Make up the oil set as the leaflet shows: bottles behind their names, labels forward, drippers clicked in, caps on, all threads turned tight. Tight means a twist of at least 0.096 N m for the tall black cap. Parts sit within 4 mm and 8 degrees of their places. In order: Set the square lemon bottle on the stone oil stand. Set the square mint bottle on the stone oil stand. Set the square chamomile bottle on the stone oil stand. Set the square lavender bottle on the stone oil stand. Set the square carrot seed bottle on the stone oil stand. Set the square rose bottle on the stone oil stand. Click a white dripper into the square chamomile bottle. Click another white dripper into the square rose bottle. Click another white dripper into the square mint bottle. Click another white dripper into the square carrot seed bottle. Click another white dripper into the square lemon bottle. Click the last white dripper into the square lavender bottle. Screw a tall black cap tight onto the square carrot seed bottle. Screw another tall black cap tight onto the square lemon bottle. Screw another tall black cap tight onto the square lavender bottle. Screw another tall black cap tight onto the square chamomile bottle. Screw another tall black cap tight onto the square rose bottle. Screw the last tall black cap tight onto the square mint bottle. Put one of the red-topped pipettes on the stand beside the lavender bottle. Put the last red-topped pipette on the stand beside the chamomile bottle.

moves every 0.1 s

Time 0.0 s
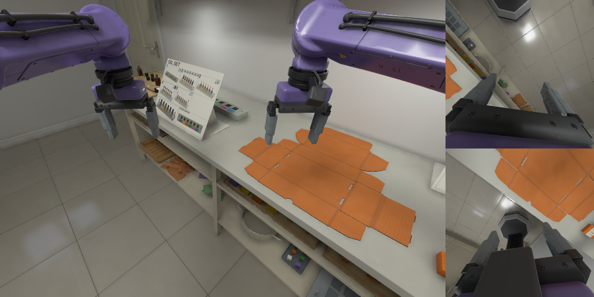C537 R540565343500600500600500502094e583522272 L445567352500600500400500498094e436517269 E498537

hold
R500498500 L500498500
R500494500e500495500 L500494500e500495500
R500488500e500488500 L500489500e500488500
R500481500e500481500 L500482500e500480500
R500475499e500475500 L500475499e500475500
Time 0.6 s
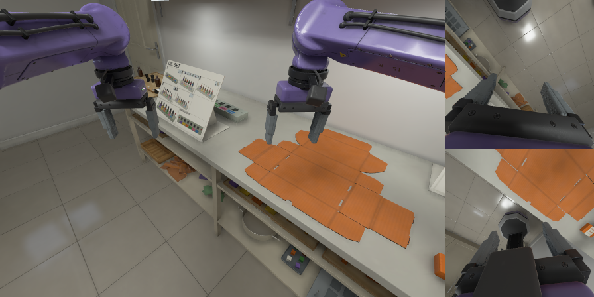C537 R540565343500600500600500502094e583522272 L445567353500600500400500498094e436517269 E498537

R500469499e499472499 L500469499e500473500
R500466500e498471499 L500466500e500472500
R500468500e498471500 L500468500e500472500
R500470500e499472500 L500470500e500472500
R500472500e500472500 L500472500e500472500
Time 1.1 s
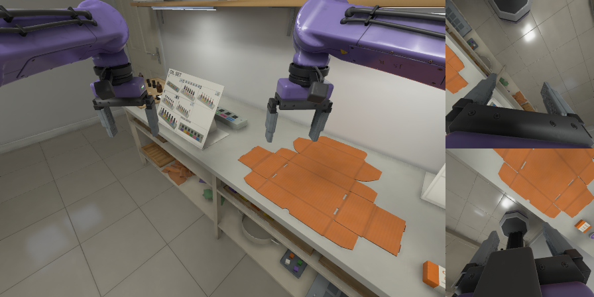C537 R540564343500600500600500502094e583521272 L445566352500600500400500498094e436517269 E498537

R500471500e500472500 L500471500e500472500
R500472500e500472500 L500472500e500472500
R500472500e500472500 L500472500e500472500
R500472500e500472500 L500472500e500472500
R500473500e500472500 L500472500e500472500
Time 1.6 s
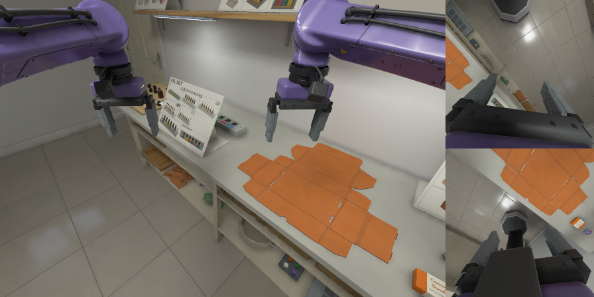C537 R540563343500600500600500502094e582521272 L445565353500600500400500498094e436517269 E498537

R500472500e500472500 L500472500e500472500
R500472499e500472500 L500472500e500472500
R500472499e500472500 L500472500e500472500
R500472499e500472500 L500472500e500472500
R500472500e500472500 L500472500e500472500
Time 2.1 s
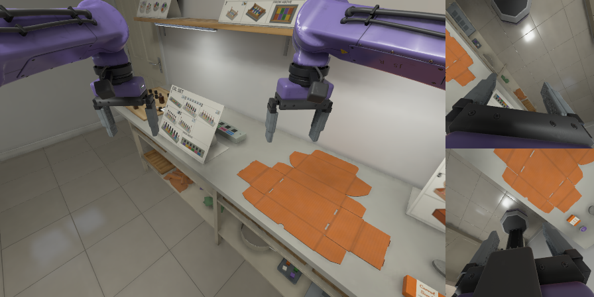C537 R540563343500600500600500502094e583521272 L445565353500600500400500498094e436517269 E498537

R500473500e500472500 L500473500e500472500
R500473500e500472500 L500473500e500472500
R500474500e501472500 L500474499e500472499
R500476500e502473501 L500476499e500472499
R500481500e503477501 L500481499e500475499
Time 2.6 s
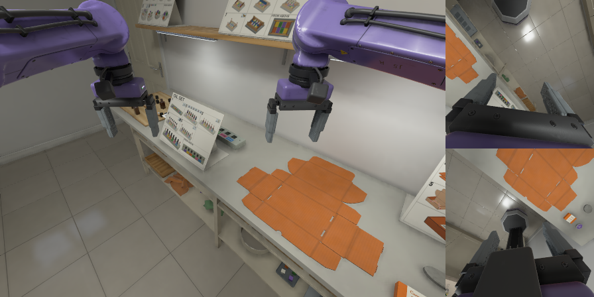C537 R540564343500600500600500502094e583521272 L445566352500600500400500498094e436517269 E498537

R500488500e502484501 L500488500e500483500
hold
hold
hold
hold
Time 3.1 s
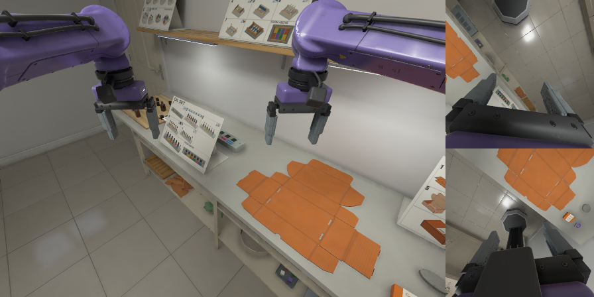C537 R540565343500600500600500502094e583522272 L445567352500600500400500498094e436517269 E498537

hold
hold
L499504500499501500500
L498514500497502500500e491505507
L496529501493504500500e481511515
L494545501490506499500e469518523
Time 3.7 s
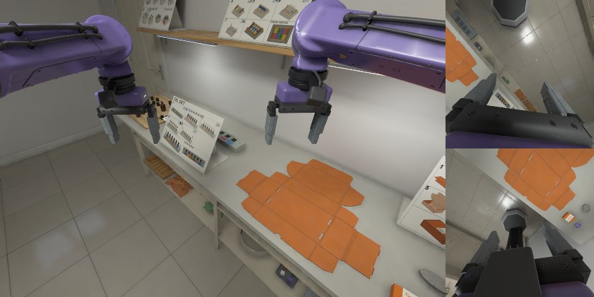C537 R540565343500600500600500502094e583522273 L444572353500600496400500501094e433518271 E498537

L491557502489508499500e459527529
L488566502489509498500e451536531
R499500500 L484569503491510498500e444546530
L479568504495508497500e439554526
L472564507499506496500e436560519
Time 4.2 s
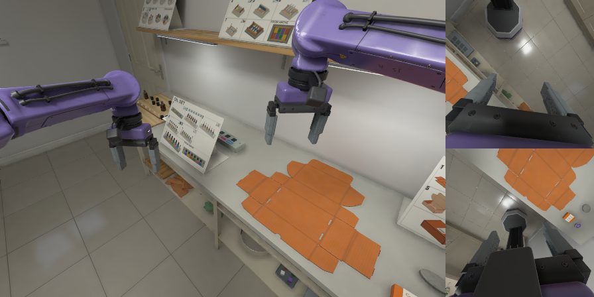C537 R540565343500600500600500502094e583522272 L439599354501598482401503513094e415533283 E498537

L463558509503502497500e437564510
L453551511507497498500e439564500
L444544511510493500500e444560491
L438535510511490501500e451553484
L438527507510489503500e460545481
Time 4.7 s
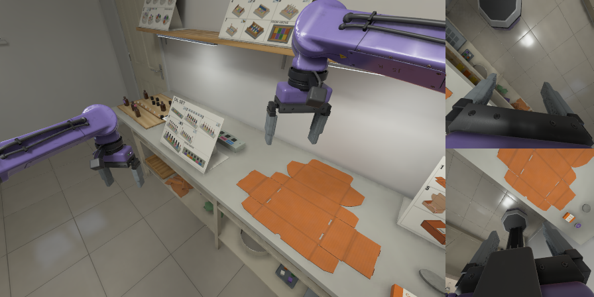C537 R540565343500600500600500502094e583522272 L419618358503600492400504508094e391557284 E498537

L444519504509489504500e469535481
L456513502507491504500e478525484
L472507501e487514489
hold
L495501500501499501500
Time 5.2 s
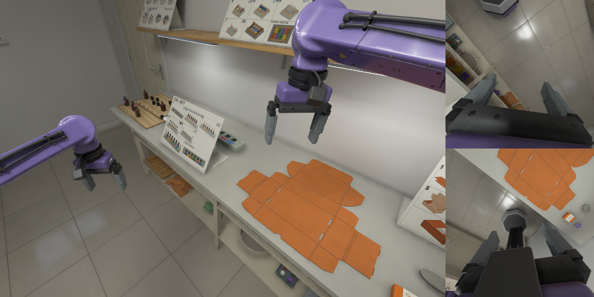C537 R540565343500600500600500502094e583522272 L405622359500600500400500498094e383567279 E498537

hold
hold
hold
R504503492
R510506483
R519510469
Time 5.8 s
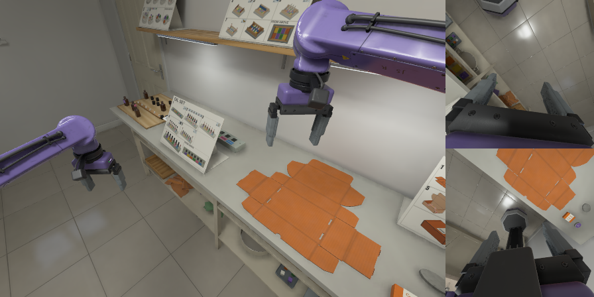C537 R541566341500600500600500502094e585521271 L405623359500600500400500498094e382567278 E498537

R525514458e541503469
R530517450e553514469
R531519446e561528473
R532519445e563540476
R532520445e561549478
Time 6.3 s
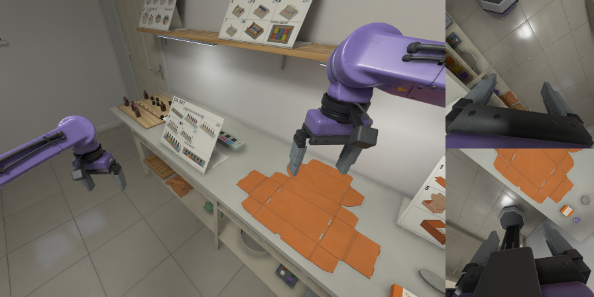C537 R551573323499600501600501502094e605528259 L404622359500600500400500498094e382567278 E498537

R532520445e556555479
R532519445e550559479
R530518449e542559480
R527516455e532554482
R521513465e522543486
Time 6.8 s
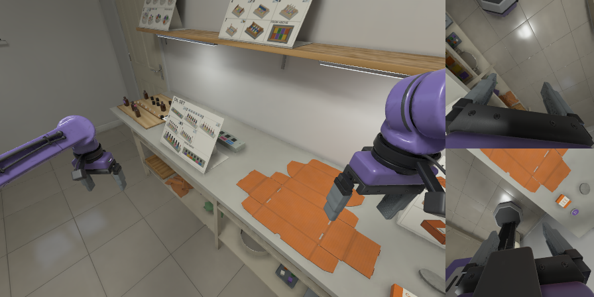C537 R563580302499600501600501502094e625551250 L404622359500600500400500498094e382567278 E498537

R515509475e514531489
R509505486
R504502493
hold
hold
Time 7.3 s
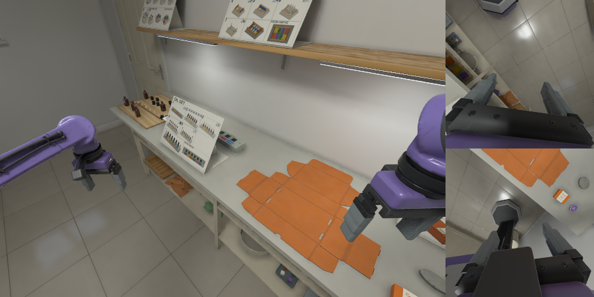C537 R567582295499600500600500502094e629559247 L405622359500600500400500498094e382567278 E498537

hold
hold
B500500504
B500500512
L500500500 B500500522
L499500500 B500500531
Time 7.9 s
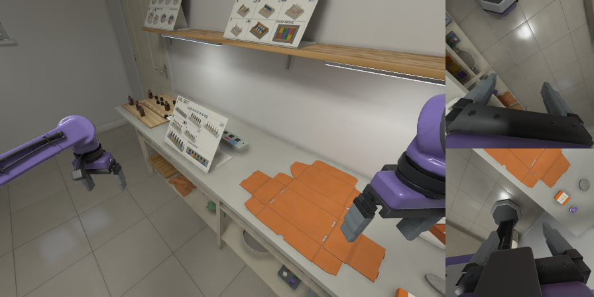C537 R567582295500600500600500502094e628559247 L404622359500600500400500498094e382567278 E498537

R498500500 L498500499 B500500539
B500500547
R499500500 B500500554
L499500499 B500500561
B500500567
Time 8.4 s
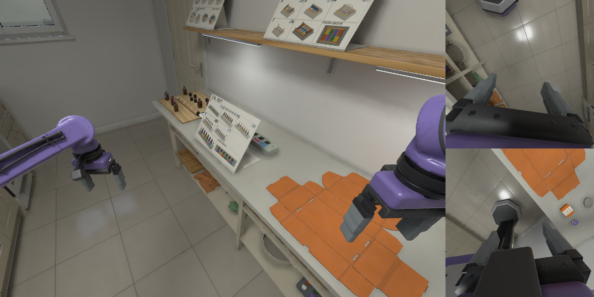C537 R567582295500600500600500502094e629559247 L404622359500600500400500498094e382567278 E498537

B500500572
R499499500 B500500577
B500500581
R499500500 L499500499 B500500584
B500500585
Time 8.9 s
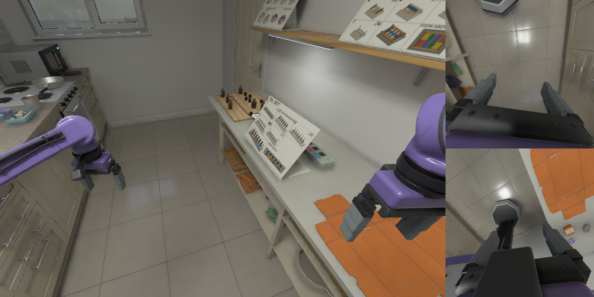C537 R567582295500600500600500502094e629558247 L404622359500600500400500498094e382567278 E498537

B500500586
B500500586
B500500585
B500500584
B500500581
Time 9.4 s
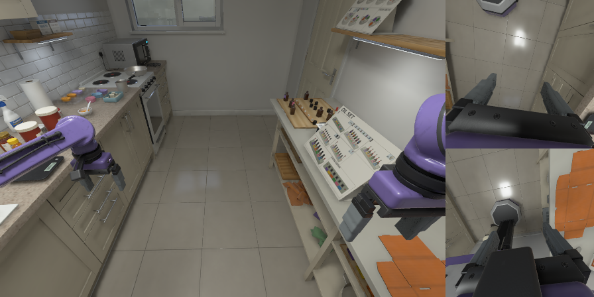C537 R567582295500600500600500502094e629558247 L404622359500600500400500498094e382567278 E498537

B500500577
B500500571
L501499500 B500500566
B500500560
B500500554
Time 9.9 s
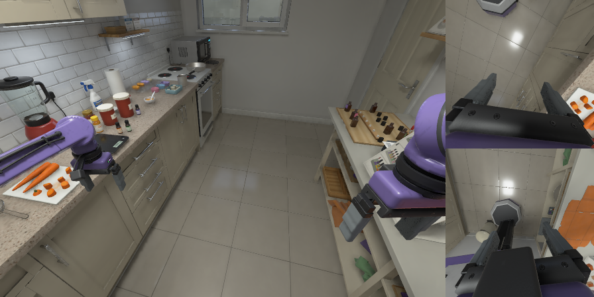C537 R567582295500600500600500502094e629558247 L404622359500600500400500498094e382567278 E498537

L501500500 B500500546
L501500501 B500500538
R501500499 B500500529
R502500499 B500500520
B500500511
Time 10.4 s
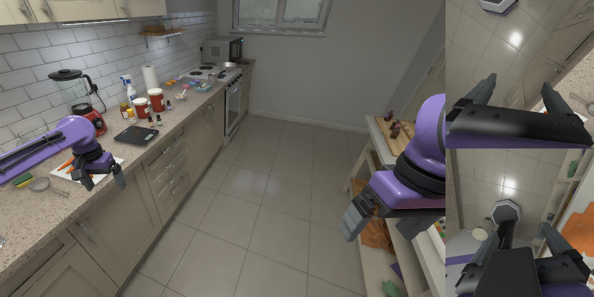C537 R567582295500600500600500502094e629559247 L404622359500600500400500498094e382567278 E498537

L502499500 B501500503
B504500497
B509500491
B514500486
B520500481
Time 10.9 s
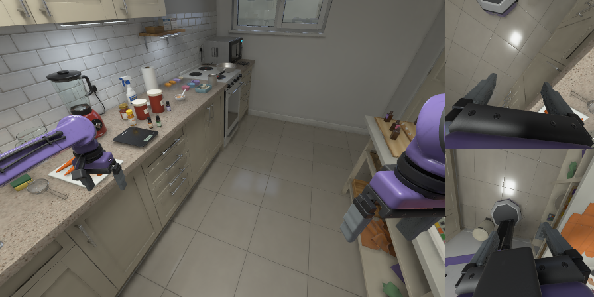C537 R567582295500600500600500502094e629559248 L405622359500600500400500498094e382567279 E498537

B525499477
R501500501 L501501502 B530499473
B535499469
B540499466
L501501502 B544498461
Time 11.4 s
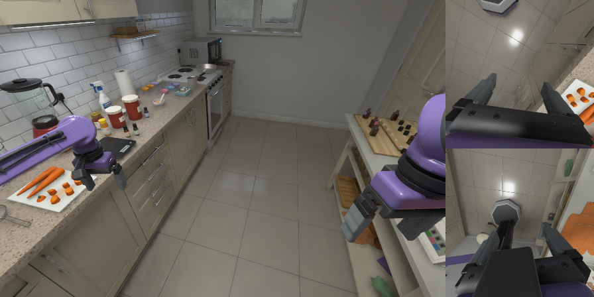C537 R567582295500600500600500502094e629559248 L405622359500600500400500498094e382567279 E498537

B548498457
B553498454
B557498451
L501500501 B560497447
R501501501 B563497443
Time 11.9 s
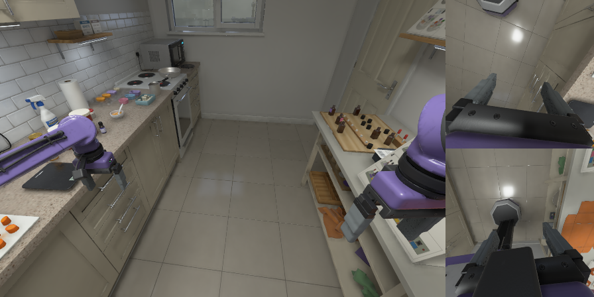C537 R568582295500600500600500502094e629559247 L405622359500600500400500498094e383567279 E498537

B566496441
B569496439
B571496437
B573496437
R501500500 B575495434
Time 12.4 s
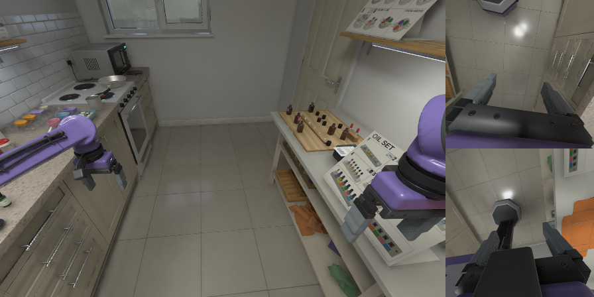C537 R568582295500600500600500502094e629559247 L405622359500600500400500498094e383567279 E498537

B577495432
B578495432
B578495432
B578494431
B578494431
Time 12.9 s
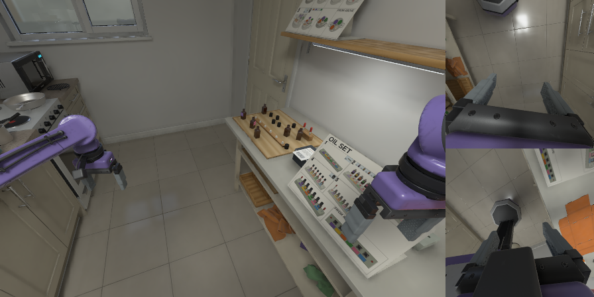C537 R568582295500600500600500502094e629559247 L405622359500600500400500498094e383567278 E498537

L502499500 B578495433
B577495435
R501500500 B576495434
B574495434
L501499499 B573495437
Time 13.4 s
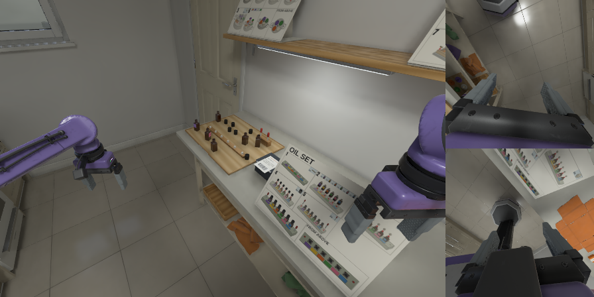C537 R568582295500600500600500502094e629559247 L405622359500600500400500498094e383567278 E498537

B570495439
B568495441
B565496444
B562496448
B558497451
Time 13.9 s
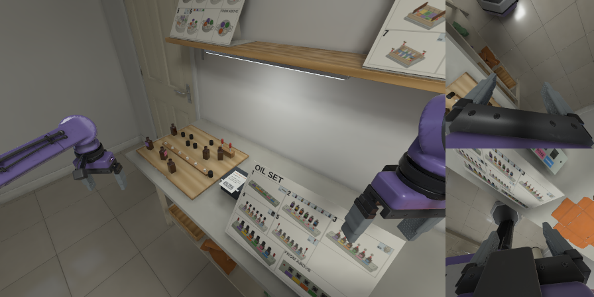C537 R568582295500600500600500502094e629559247 L405622359500600500400500498094e383567278 E498537

B554497454
L500499498 B551497458
B547498461
R500500499 B542498467
B537498471
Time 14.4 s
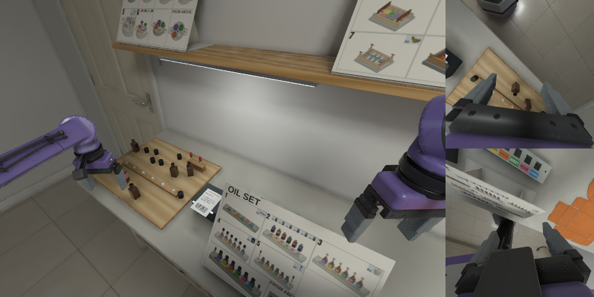C537 R568582295500600500600500502094e629559246 L405622359500600500400500498094e382567278 E498537

B532499474
R500499498 B528499480
B523499484
R499499499 L499499498 B518499488
B512500493
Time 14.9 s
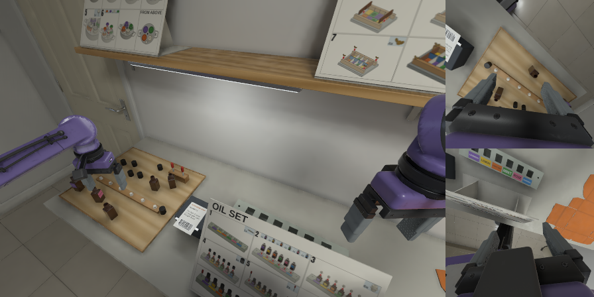C537 R567582295500600500600500502094e629559247 L405622359500600500400500498094e382567278 E498537

B507500496
hold
hold
hold
hold
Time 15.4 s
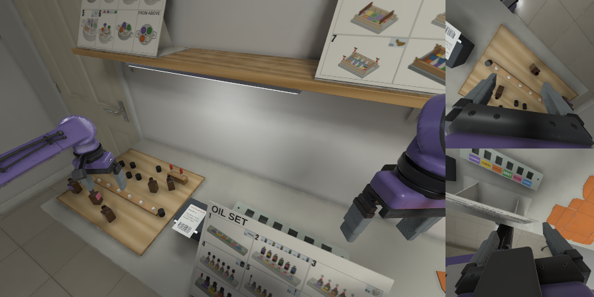C537 R567582295500600500600500502094e629559247 L405622359500600500400500498094e382567279 E498537

hold
hold
R500500500
hold
hold
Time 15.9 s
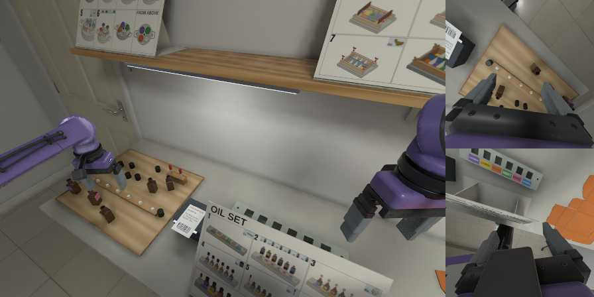C537 R567582295500600500600500502094e629559247 L405622359500600500400500498094e382567278 E498537

hold
hold
E505501
E524506
E555513
E590522
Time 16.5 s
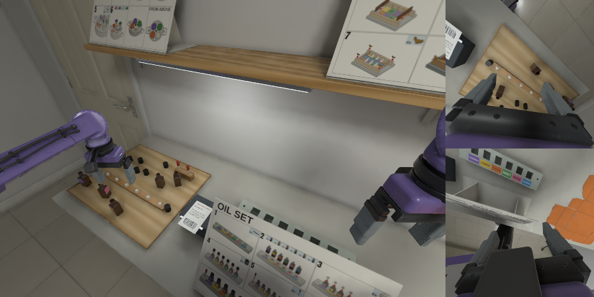C538 R572582290500600500600500494094e630558237 L415622366500600500400500506094e387567288 E503538

E619529
E636533
E638533
E626530
E599524
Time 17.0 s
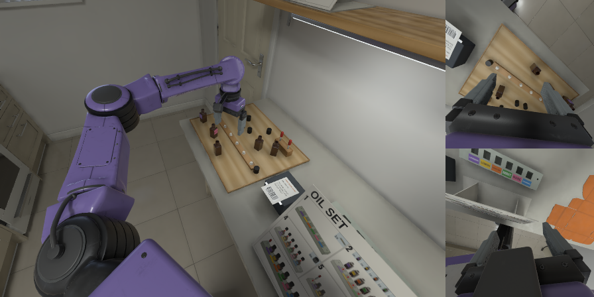C547 R594579233500600500575500434094e608555157 L517619390500600500425500566094e446563345 E540547

E563515
hold
hold
hold
hold
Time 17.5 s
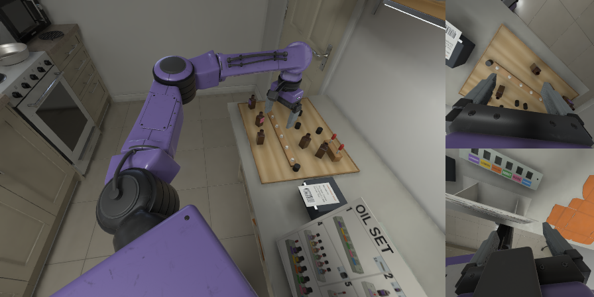C550 R593578213500600500559500419094e589554135 L551618383500600500441500580094e472562355 E553550

hold
hold
L497500505500508500500
L495500511500518500500
L491500519500532500500
L489501524500545500460
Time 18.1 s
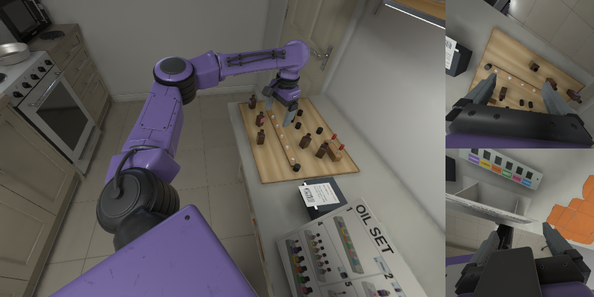C550 R593578213500600500559500419094e589554135 L550617387500600500459500591094e472563355 E553550

L488506526500556500460e499513502
L488511525500563500461e499516502
L490516522500567500500e500518502
L491520519501568500500e500517502
L493524515501569500500e501518502
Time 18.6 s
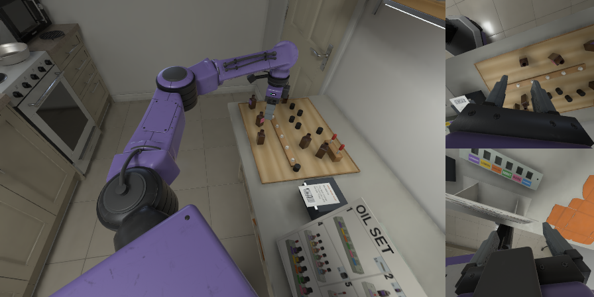C550 R593578213500600500559500419094e589554135 L546623396500600500544500590050e472569356 E553550

L494527511501569500500e498518501
L495530508500568500500e500519502
L496533507500565500500e501519500
L497537505500554500500
L498539504500541500500
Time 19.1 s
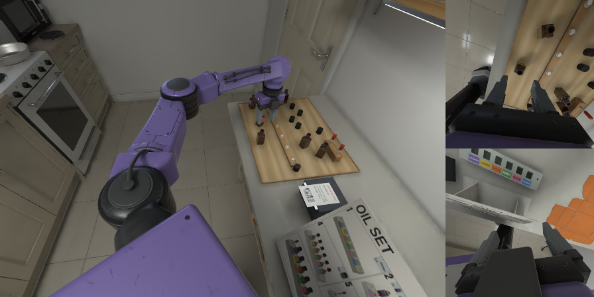C550 R593578213500600500559500419094e589554135 L544636399500600500597500523050e472576356 E553550

L499535502501525500500
L500528501
L500518500
L500509499500501499500
hold
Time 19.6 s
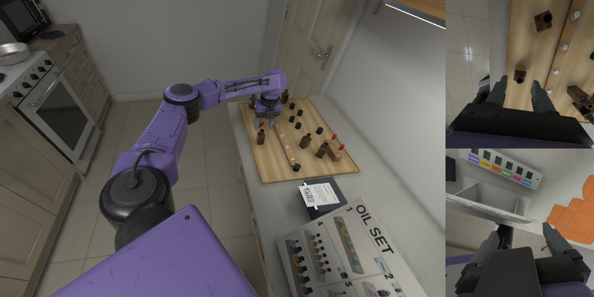C550 R593578213500600500559500419094e589554135 L544645400500600500600500507050e473580356 E553550

hold
hold
L500509500
L500520500
L500531500
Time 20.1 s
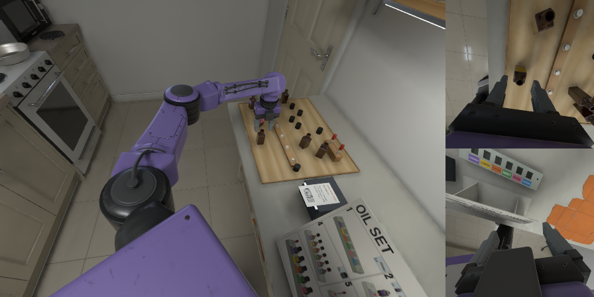C550 R593578213500600500559500419094e589554135 L544648400500600500600500508050e473581356 E553550

L500537500
L500534500e506515498
L500527500
L500516500
L500508500
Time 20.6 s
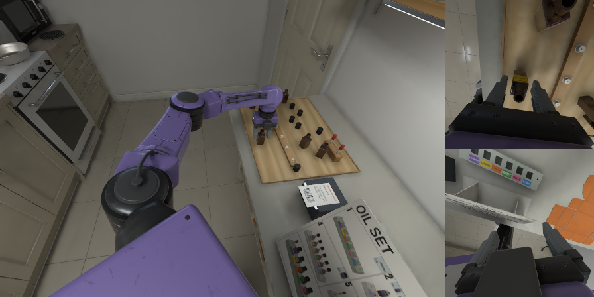C550 R593578213500600500559500419094e589554135 L544660399500600500600500508050e475586355 E553550

hold
hold
hold
L500500500500500500470
hold
hold
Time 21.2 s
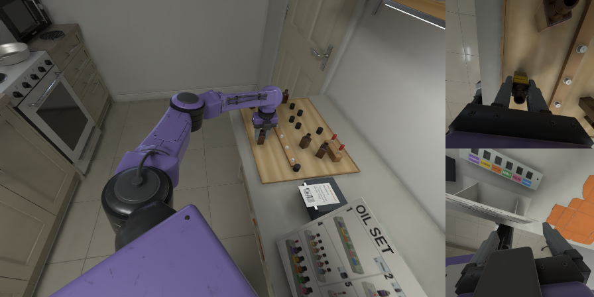C550 R593578213500600500559500419094e589554135 L544660400500600500600500508029e475586355 E553550

hold
L500498500
L500491500
L500481500500498500500
L499467499500488500500
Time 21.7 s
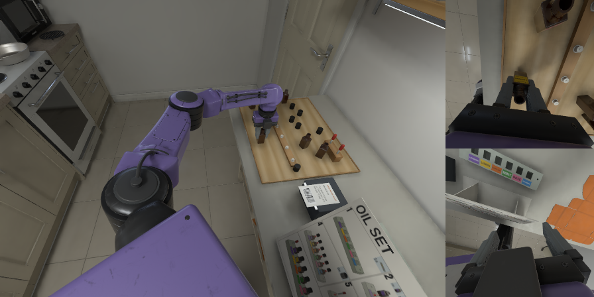C550 R593578213500600500559500419094e589554135 L544657400500600500600500509029e475585355 E553550

L498455498500476500500
L498448496500461500500e490480503
L496446495500451500500
L494449492499446500500
L490453490499446501500
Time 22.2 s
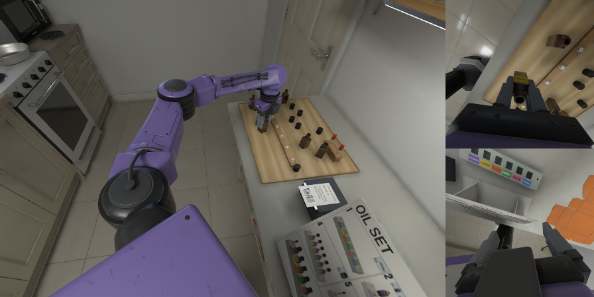C550 R593578213500600500559500419094e589554135 L543637398501600501579499561029e470577356 E553550

L487462486499452501500
L484470482499460501500
L484482482500470500500e476494499
L487491483499479500500
L491497489
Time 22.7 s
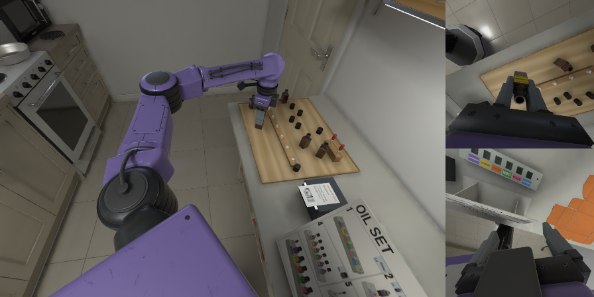C550 R593578213500600500559500419094e589554135 L537628392500600501542499591029e461572356 E553550

hold
hold
hold
hold
hold
B500500498
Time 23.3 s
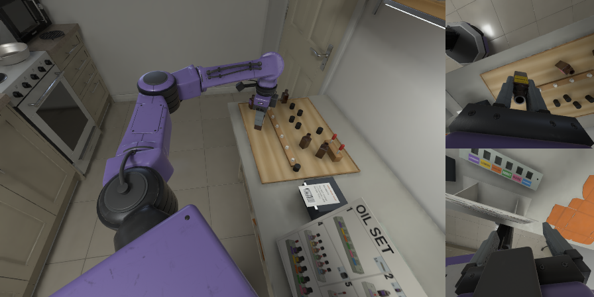C550 R593578213500600500559500419094e589554135 L536627391500600500540500592029e460572356 E553550

B500500492
B500500483
B500500473
B500500464
R500500498 L501499499 B500500456
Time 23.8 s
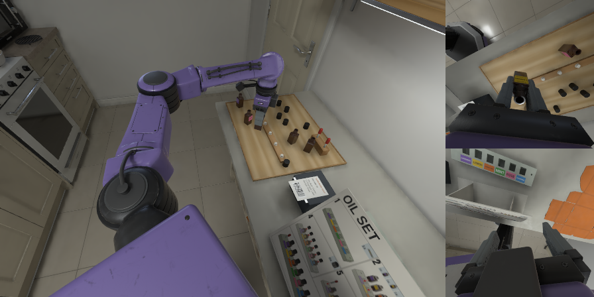C550 R593578213500600500559500419094e590554137 L536627391500600500540500592029e458572355 E553550

R500500498 L501499499 B500500448
L501499499 B500500441
B500500435
L501499499 B500500429
L501500499 B500500424
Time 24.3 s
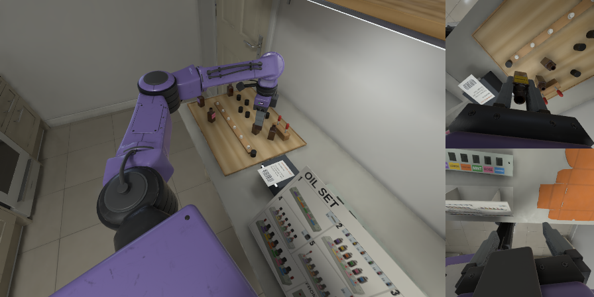C550 R593578213500600500559500419094e591554138 L537627390500600500540500592029e456572355 E553550

R500500499 B500500420
B500500417
B500500415
L500499499 B500500414
B500500414
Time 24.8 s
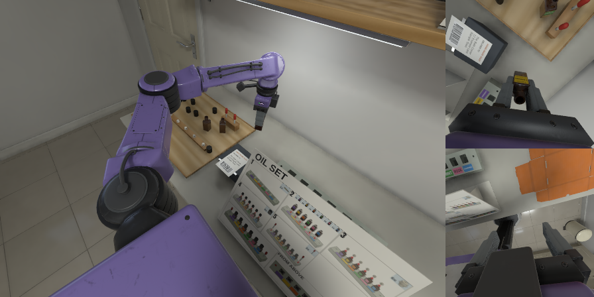C550 R593578213500600500559500419094e591554138 L537628390500600500540500592029e456572355 E553550

B500500414
L500499500 B500500416
B500500420
B500500424
B500500429
